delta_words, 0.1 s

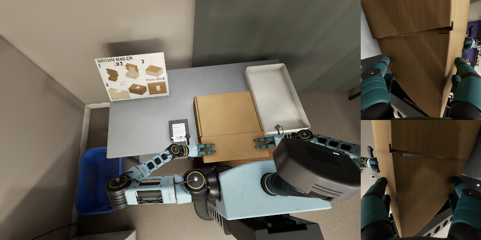R 428 967 228, -83 55 -1, 54 82 17, 112, tips 19 -67 131, 19 63 132, -19 64 132, -19 -68 130. L 114 967 196, 82 55 16, 57 -82 -6, 112, tips 19 67 130, 19 -64 132, -19 -64 132, -19 69 130. Base. Camera 1060, -3 93 37, 100 3 0

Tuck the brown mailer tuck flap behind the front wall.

R right 5t500503501i500502500m500502500r500509504 L left 5 tipaway 0t500498501i500499499m500498499r500491503 B500500500
